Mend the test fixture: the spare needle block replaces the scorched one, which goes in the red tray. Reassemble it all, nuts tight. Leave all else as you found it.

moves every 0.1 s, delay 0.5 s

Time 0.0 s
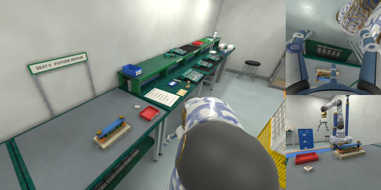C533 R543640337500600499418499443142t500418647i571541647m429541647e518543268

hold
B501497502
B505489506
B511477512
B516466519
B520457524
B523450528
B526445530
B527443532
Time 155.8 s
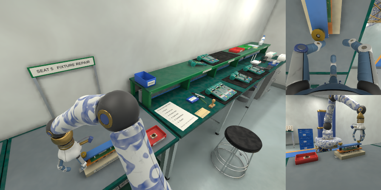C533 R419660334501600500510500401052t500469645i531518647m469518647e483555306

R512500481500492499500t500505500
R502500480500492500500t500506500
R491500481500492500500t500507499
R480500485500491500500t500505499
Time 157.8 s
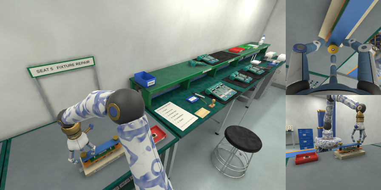C533 R423660346500600500556500417055t500464646i531518647m469518647e487558314

Rt500512500i489493499m511493499
Rt500512500i489493499m511494499
R500499500500501500500t500507500i495497500m505497500
Rt500505500i496498500m501500500
R501500500500501500500t500507496i491495495m510494494
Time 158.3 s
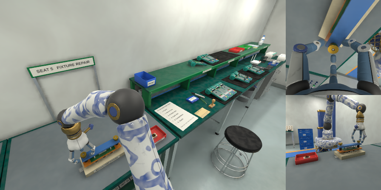C533 R423660346500600500557500418050t500466646i528517647m472516647e487558314

R501500500500501500500t500513493i483490490m519489489
R500500500500503500500t500515492i481489488m521488488
R500499500500506500500i482490490m520489489
R500499500500516501500m519490490
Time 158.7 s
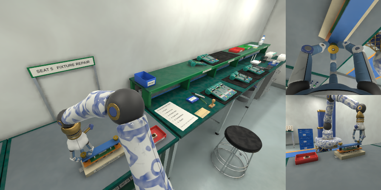C533 R423660346500600500556500417026t500479647i518510647m481511647e486558314

R501499500500529501500
R501499500500542500500
R500499500500551500500t500515493i481490489m520489489
R500499500500556501500t500517491i478489486m522488486
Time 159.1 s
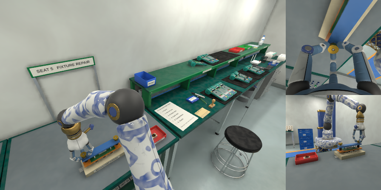C533 R423660346500600500554500416023t500480646i517509646m483509646e486558314

R500499500500557501500t500519490i476487484m525486484
R500499500499556500500t500520489i475486483m526486483
R500499500499556500500
R501499500500556500500t500519490
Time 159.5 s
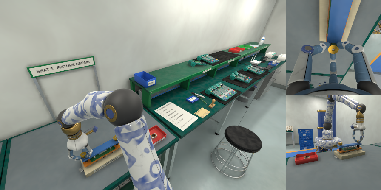C533 R423660346500600500516500401023t500480646i517509646m483510646e485557312

R501499500500556501500
R500499499500556501500
R500499499500556500500
R500499500500556500500
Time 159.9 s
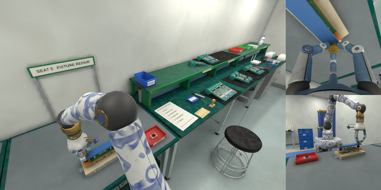C533 R423660346500600500437500422022t500481646i517509646m483509646e482556308

R500499500500556501500
R500499500500556501500
R500499500499557500500e491500489
R500499500499557500500
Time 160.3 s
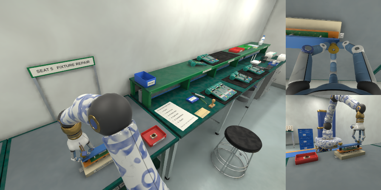C533 R423660346500600500400500495022t500481646i517509646m483510646e479555304

R500499500500556501500i474487483m525486484
R500499500500556501500
R500499500500556500500
R499499500500556500500
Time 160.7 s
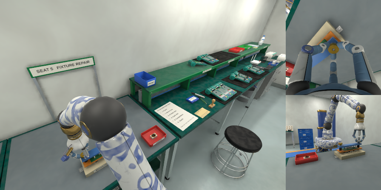C533 R423660346500600501429500571022t500481646i517509646m484510646e476555300

R500499500500556500500
R500499500500556500500
R500499500500556500500
R500499500500557501500
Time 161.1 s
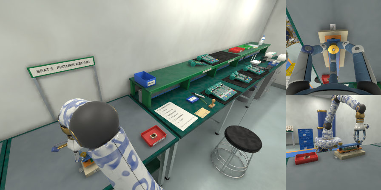C533 R423660346500600500506500600022t500481646i517509646m484509646e472555296

R500499500500557501500
R500499500500556500500t500516492i476489486m522487487
R500499501500556500500t500513494i480492489m517489490
R501499501500556500500i479493489m515488490
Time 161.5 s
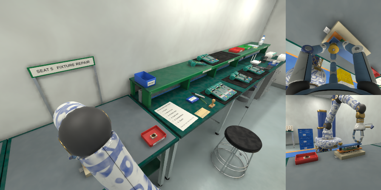C533 R423660346500600500578500562022t500481646i517509646m483509646e469556293

R501499501500553500500t500515493i475493487m517485489e487507487
R500499499500533500500t500513494i478498490m514483490
R500499499500512500500t500515493i476501489m514478488
Rt500516492i472501486m515475486
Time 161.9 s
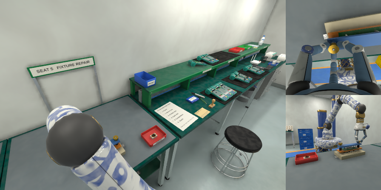C533 R423660346500600500599500483022t500481646i518508646m485511646e465557289

R500499499t500518490i469500484m517473483
R500500500i469501484m516472483
Rt501518490i469502484m516471483
Rt501518491i469503484
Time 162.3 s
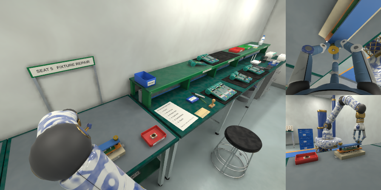C533 R423660346500600500565500424022t500482646i518502645m488516646e461560284

Rt501518491i469503484m516470483
hold
Rt500509496i485497493m512487492
Rt500500499i500499500m501500500
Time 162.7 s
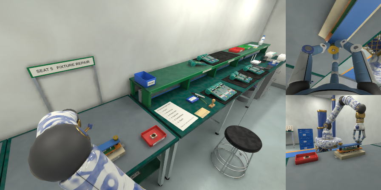C533 R423660346500600500564500423021t500482645i518502645m487515646e460560284

Rt500499500i501500500m500501500e497502496
Rt500499500i501501500m499500500e495503494
R500494499t500498500i501502500m498500500
R501484499t500498500i501502500m497500500
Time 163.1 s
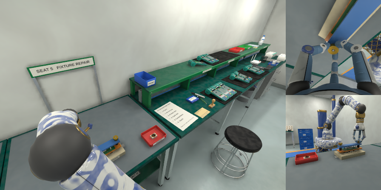C533 R423660346500600500564500423021t500482645i517504645m486514646e460560285

R502474499500487500500t500490500i507508500m491502500
R505467498500464500500t500485500i511512500m486503500
R511466495500447500500t500481501i515514501m482505501
R518468491500442500500t500481501i516513501m481507501
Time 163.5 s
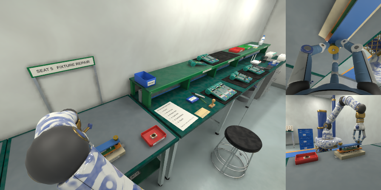C533 R423660346500600500563500423025t500480646i520503646m486517646e459560283

R523473488501442500500i512509501m486506500
R527478486501442499500i507506500
R527482485500445499500
R524485487500452499500m498500500
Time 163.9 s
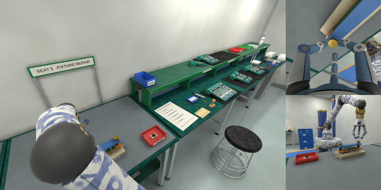C533 R424650346500600500580500440040t500471646i525510646m478517646e465556283

R518489491500466499500
R508495496500484499500
R501499499
hold
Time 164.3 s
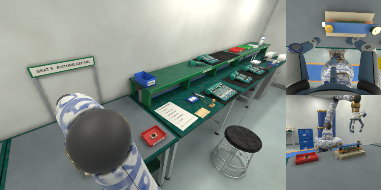C533 R433638341499600501597501523077t500453647i540522647m460524647e482548281

hold
hold
hold
hold
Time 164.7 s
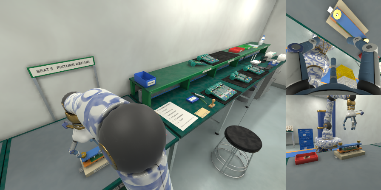C533 R440634337499600501573500568080t500452647i541524647m458524647e493544280

hold
hold
hold
hold
